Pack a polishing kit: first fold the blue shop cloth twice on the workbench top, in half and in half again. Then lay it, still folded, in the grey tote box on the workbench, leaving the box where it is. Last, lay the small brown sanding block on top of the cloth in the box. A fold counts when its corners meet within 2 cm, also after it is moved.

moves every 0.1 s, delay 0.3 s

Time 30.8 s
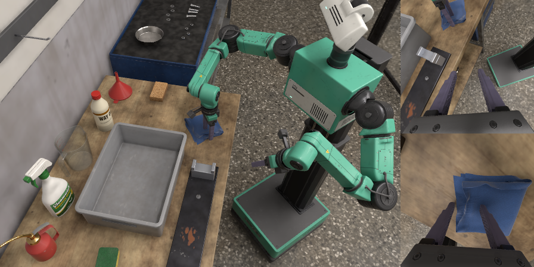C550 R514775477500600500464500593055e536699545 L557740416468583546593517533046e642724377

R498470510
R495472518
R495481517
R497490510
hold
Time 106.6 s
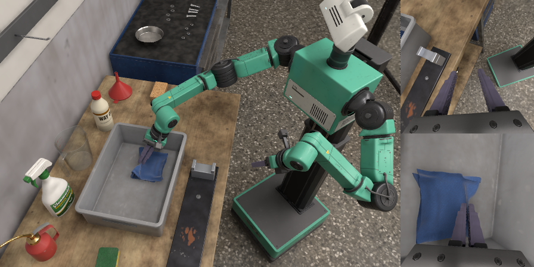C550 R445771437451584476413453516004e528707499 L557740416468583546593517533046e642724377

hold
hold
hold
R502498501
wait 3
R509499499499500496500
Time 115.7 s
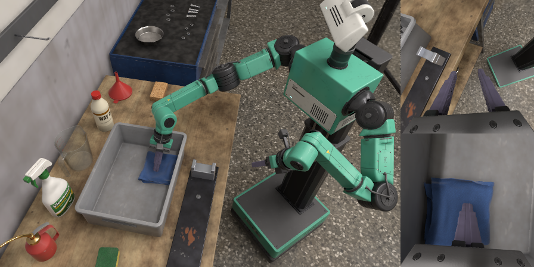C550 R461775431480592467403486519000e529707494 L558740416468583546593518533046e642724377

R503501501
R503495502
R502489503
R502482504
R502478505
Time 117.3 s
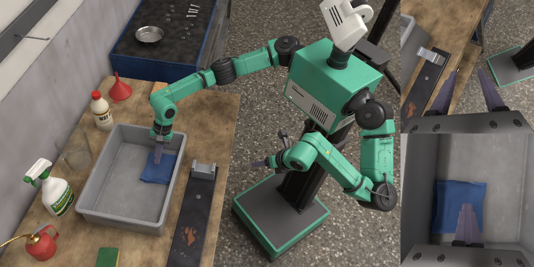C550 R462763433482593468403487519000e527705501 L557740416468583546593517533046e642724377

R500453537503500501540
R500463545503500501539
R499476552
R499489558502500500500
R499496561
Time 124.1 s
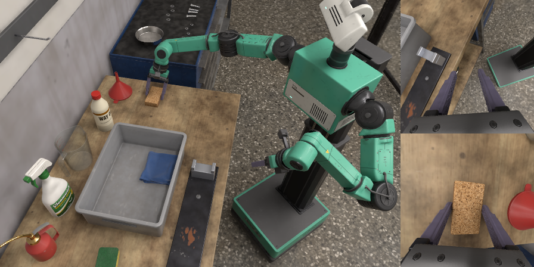C550 R450774534476595480404481521064e535703542 L557740416468583546593517533046e642724377

R502488499
R502477496
R504468484
R506464471
R506462462
R506463456
R506464454500499499500
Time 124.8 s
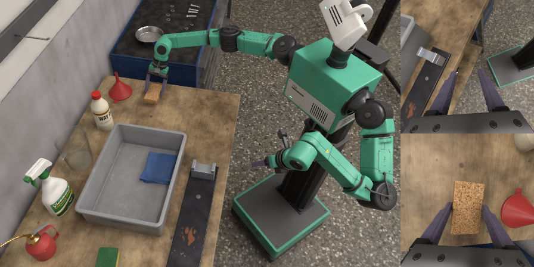C550 R451764529476595480404480521064e536700546 L557740416468583546593517533046e642724377

R506465454
R506465454
R506465454
R507467453
R507473451
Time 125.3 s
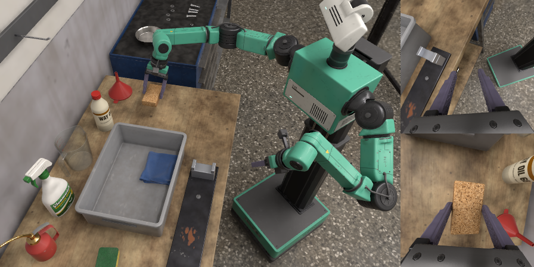C550 R453745506477595481404481520064e535695544 L557740416468583546593517533046e642724377

R507483447500499501500
R507493444
R507498443
R507498443
R508499444
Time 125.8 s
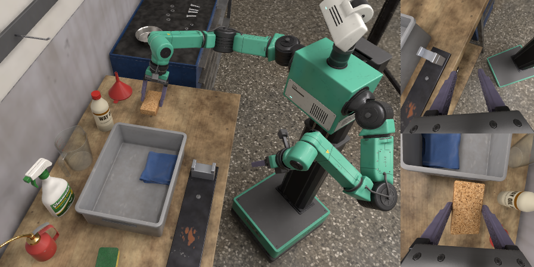C550 R456733480477595481404481519064e529693533 L557740416468583546593517533046e642724377

R508500444
R507505446499499500500
R507513451
R505529465
R503545479
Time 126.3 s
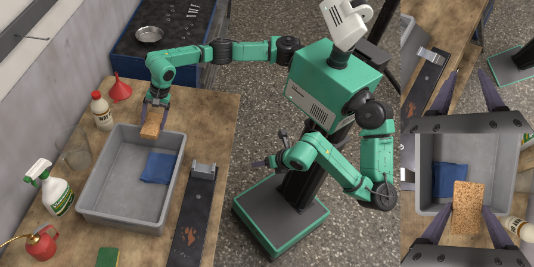C550 R460733449477595481404481519064e524691513 L557740416468583546593517533046e642724377

R501550490
R501546495
R502541499
R502537501
R502528501
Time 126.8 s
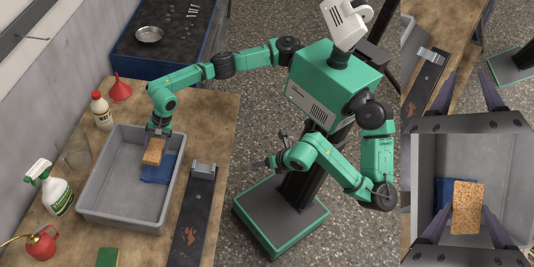C550 R461755434478595480404481519064e526698498 L557740416468583546593517533046e642724377

R501520501
R501514501
R502511501
R502506501
hold
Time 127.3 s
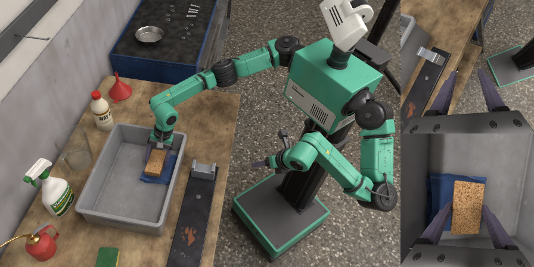C550 R461769434478595480404481519064e528703495 L557740416468583546593518533046e642724377

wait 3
R501498502
R502498503
hold
R502499502
hold
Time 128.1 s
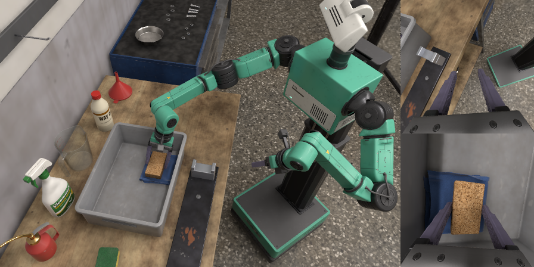C550 R461771434477595480404481519064e528704495 L557740416468583546593517533046e642724377

hold
R502499500500499500515
hold
hold
hold
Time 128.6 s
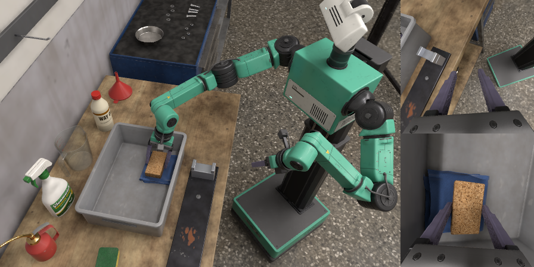C550 R461771435477595480404481519064e528704495 L557740416468583546593517533046e642724377

hold
R502497502
R502495502
R503488503
R505479504
R507470506
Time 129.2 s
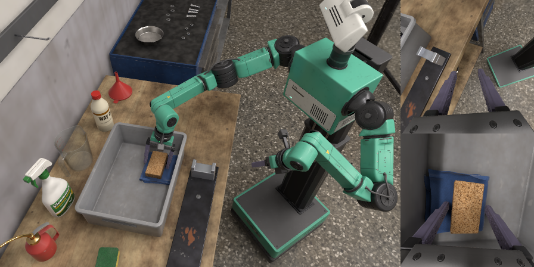C550 R461771435478595480403481518079e528704495 L557740416468583546593517533046e642724377

R508463506
R508456506
R507452506
R507450505
R509450505
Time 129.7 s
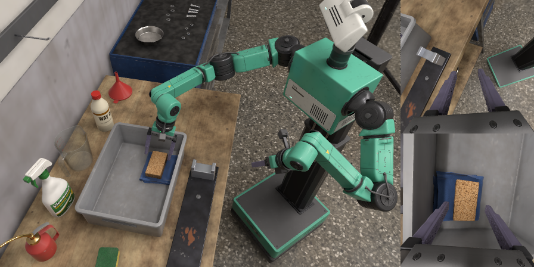C550 R464757437477595480404481518079e526701503 L557740416468583547593517533046e642724377

R518454507
R527459509
R533466510
R534472509
R528479507
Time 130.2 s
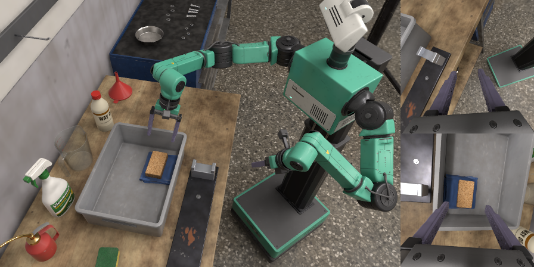C550 R470732440477595479404481518079e524692509 L557740416468583547593517533046e642724377

R520486505
R511494502
R504498501
hold
hold
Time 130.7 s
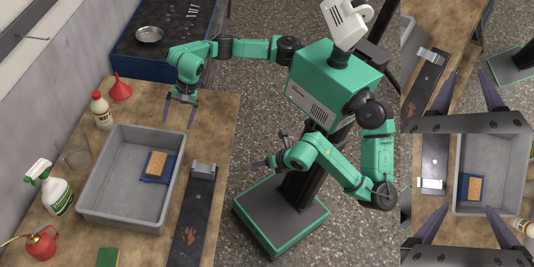C550 R483720444477595479404481518079e524689517 L557740416468583546593517533046e642724377

hold
hold
hold
hold
hold
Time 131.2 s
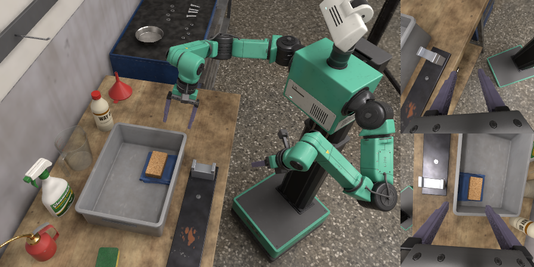C550 R483720444478595480403481518079e525689518 L557740416468583546593518533046e642724377

hold
hold
hold
hold
hold
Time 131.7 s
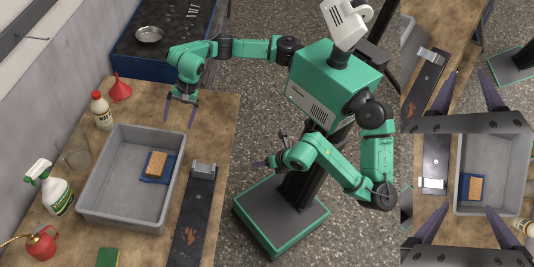C550 R483720444478595480403481518079e524689517 L557740416468583546593517533046e642724377

done
